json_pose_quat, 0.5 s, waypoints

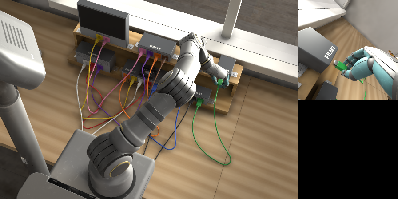R 566 -190 921, 9 -11 -99, -12 -99 10, 9, tips 11 31 104, 20 53 105, 5 50 104. Base. Camera -395 -268 2160, 53 19 -83, 39 -92 4
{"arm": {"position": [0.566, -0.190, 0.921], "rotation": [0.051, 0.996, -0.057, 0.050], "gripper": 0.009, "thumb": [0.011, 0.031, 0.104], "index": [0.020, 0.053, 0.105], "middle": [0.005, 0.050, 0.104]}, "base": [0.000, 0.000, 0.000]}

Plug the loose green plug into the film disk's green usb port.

{"arm": {"position": [0.579, -0.185, 0.923], "gripper": 0.000, "thumb": [0.015, 0.050, 0.096], "index": [0.018, 0.041, 0.101], "middle": [0.005, 0.042, 0.100]}}
